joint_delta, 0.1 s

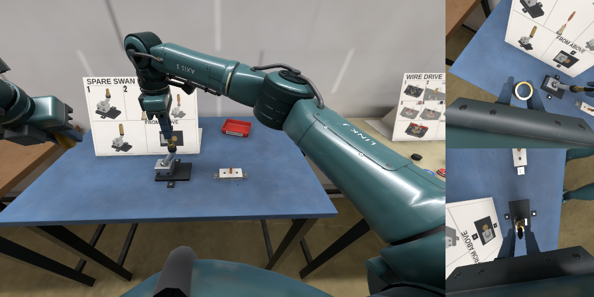R joints 97 -5 -80 51 -90 102 152, 531 54 180, 0 -1 -100, -100 8 0, 20. L joints 80 58 -54 120 -111 101 57, 480 266 229, 54 5 -84, 9 -100 0, 26. Torso joints 395. Base. Head -13 41. Camera 112 -18 451, 74 -17 -65, -22 -98 0

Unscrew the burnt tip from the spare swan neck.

R500502501503500499512500 L500500500500500500500474 B500500500 E501499
